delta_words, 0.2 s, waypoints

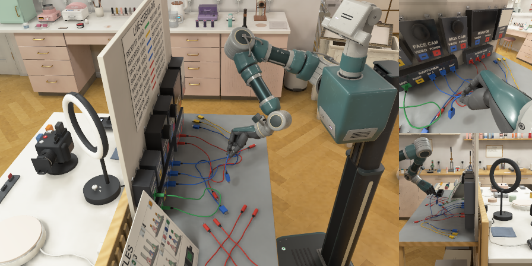R 90 826 1023, -49 79 -37, -60 0 80, 0, tips 15 40 125, 17 52 126, 7 45 63, -10 42 56, -22 41 51. Base. Camera 972, -2 58 81, 100 3 0

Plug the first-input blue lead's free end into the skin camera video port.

R right 15 down 5 near 11 ccw 7t502525489i504477489m500500500r500500500l500500500 B500500500
